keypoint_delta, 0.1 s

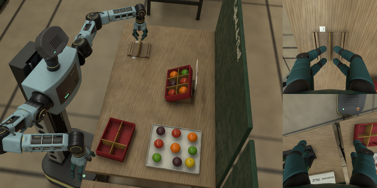R -253 1343 627, 0 100 0, 38 0 92, 112, tips 19 -66 131, 19 66 131, -19 66 131, -19 -66 131. L 6 1471 1655, 0 100 -1, 99 0 -15, 16, tips 19 16 131, 19 -16 131, -19 -16 131, -19 16 131. Base. Camera 1581, 1 79 62, 100 -1 0

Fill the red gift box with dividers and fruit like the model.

R500500500i500500500m500500500 L500502502499501502499500501t500500500i500500500m500500500r500500500 B500500500
